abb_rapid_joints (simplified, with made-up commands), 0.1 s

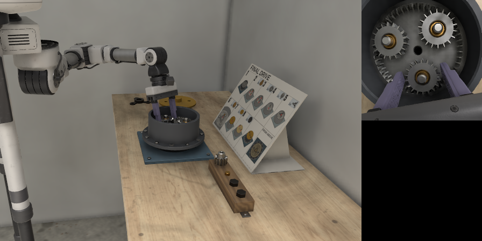R joints -58 89 83 125 83 79 12, 646 -92 101, 6 -29 -95, -98 -20 0, 63. Torso joints 640. Base. Camera 67 -1140 574, 48 79 -37, 86 -51 4
MoveAbsJ [-58.1,89.3,82.6,124.9,83.0,79.5,11.8], v10, fine, tool0;
g_MoveTo 62.6;
Set_torso [640.3];
Set_base [0.0,0.0,0.0];

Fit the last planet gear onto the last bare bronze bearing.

MoveAbsJ [-58.1,89.4,82.6,124.9,83.1,79.5,11.8], v10, fine, tool0;
g_MoveTo 73.5;
